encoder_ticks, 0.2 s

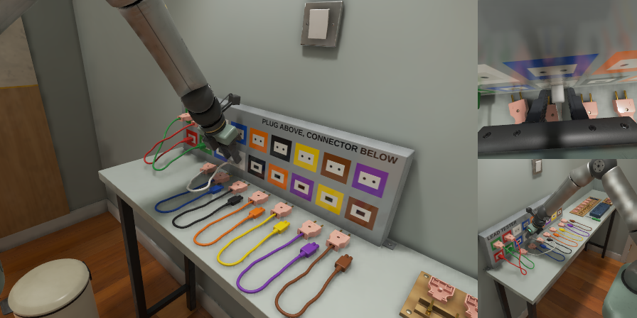R joints 13 41 15 103 -62 9 55, 681 -16 73, 53 -1 -85, -1 -100 1, 32. Torso joints 531. Camera 155 -543 403, 66 63 -41, 70 -71 4
2197,2519,2222,3215,1345,2153,2672,32,531

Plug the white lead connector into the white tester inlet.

2203,2513,2229,3221,1349,2156,2668,32,531
